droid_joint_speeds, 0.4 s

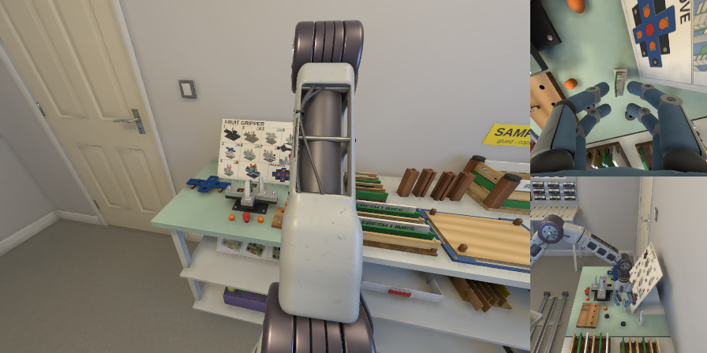R joints 60 36 89 0 55 21, 612 -532 79, -1 0 -100, 15 -99 -1, 24, tips 18 -20 147, 18 20 147, -18 19 146, -18 -20 146. Torso joints 315. Base. Head -52 31. Camera 295 118 511, 52 -68 -51, -79 -61 0

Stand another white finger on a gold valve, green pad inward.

[0.00, 0.00, 0.00, 0.00, 0.00, 0.00, 0.89, 0.000, 0.012, 0.000, 0.000, -0.012, 0.000, 0.000, -0.010, 0.000, 0.000, 0.009, 0.000, 0.000, 0.000, 0.000, 0.000, 0.00, 0.00]
